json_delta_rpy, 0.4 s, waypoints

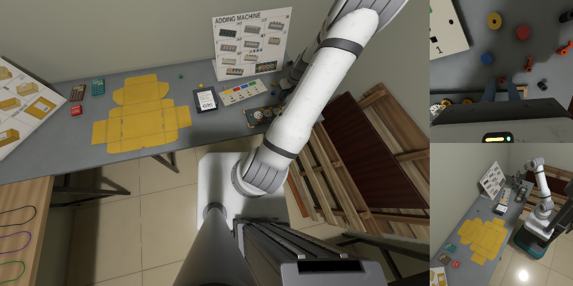R 518 -246 28, -1 1 -100, 24 -97 -1, 23. Base. Camera -20 149 696, 36 -1 -93, -1 -100 0

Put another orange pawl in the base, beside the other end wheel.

{"arm": {"position": {"x": 0.1, "y": -0.6, "z": -10.5}, "rotation": {"roll": 0.1, "pitch": -0.4, "yaw": 0.0}, "grip": 0.19}}
